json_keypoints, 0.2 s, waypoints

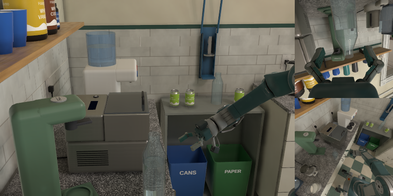R 330 -285 163, 88 26 -39, -25 97 7, 70. Base. Camera 615 636 676, -15 -93 -33, -99 16 -1
{"arm": {"points": [223.5, -315.8, 209.9, 341.0, -328.0, 160.1, 318.3, -241.3, 166.5]}, "base": [0.0, 0.0, 0.000]}

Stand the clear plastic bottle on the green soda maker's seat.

{"arm": {"points": [233.2, -309.2, 200.7, 359.2, -315.5, 178.7, 332.3, -229.9, 183.2]}}
